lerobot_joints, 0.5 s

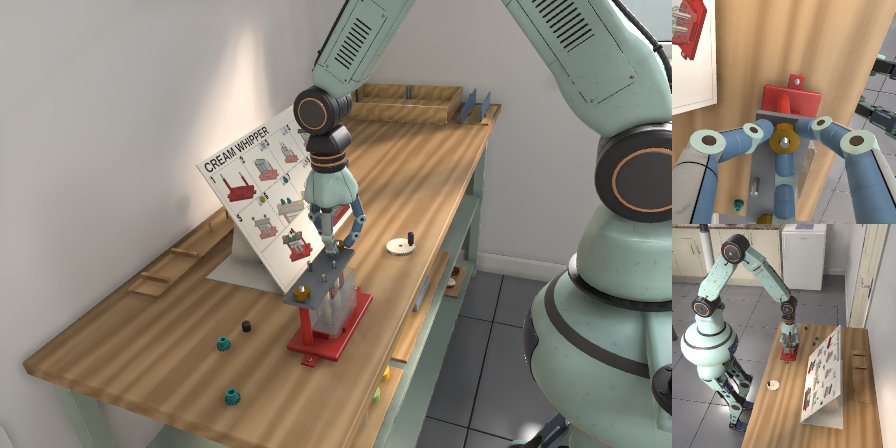R joints 2 26 114 0 35 -163, 438 -21 948, -1 -1 -100, -94 34 1, 24, tips 0 -20 147, 18 10 147, -17 10 147. Torso joints 311. Base. Camera 96 679 1421, 38 -79 -49, -91 -40 -7
{"j1.pos": 2.5, "j2.pos": 25.8, "j3.pos": 114.3, "j4.pos": -0.4, "j5.pos": 35.5, "j6.pos": -162.5, "grip.pos": 17, "thumb_x.pos": 0.0, "thumb_y.pos": -19.6, "thumb_z.pos": 147.2, "index_x.pos": 18.2, "index_y.pos": 9.9, "index_z.pos": 147.4, "middle_x.pos": -17.1, "middle_y.pos": 10.1, "middle_z.pos": 147.1, "t1.pos": 311.0, "forward.pos": 0.0, "left.pos": 0.0, "turn_left.pos": 0.0}

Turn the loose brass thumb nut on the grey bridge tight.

{"j1.pos": 2.6, "j2.pos": 25.8, "j3.pos": 114.4, "j4.pos": -0.1, "j5.pos": 35.3, "j6.pos": -108.2, "grip.pos": 5, "thumb_x.pos": 0.0, "thumb_y.pos": -5.5, "thumb_z.pos": 140.6, "index_x.pos": -0.7, "index_y.pos": 0.4, "index_z.pos": 137.4, "middle_x.pos": -0.4, "middle_y.pos": -0.3, "middle_z.pos": 138.0, "t1.pos": 311.0, "forward.pos": 0.2, "left.pos": 0.1, "turn_left.pos": 0.0}
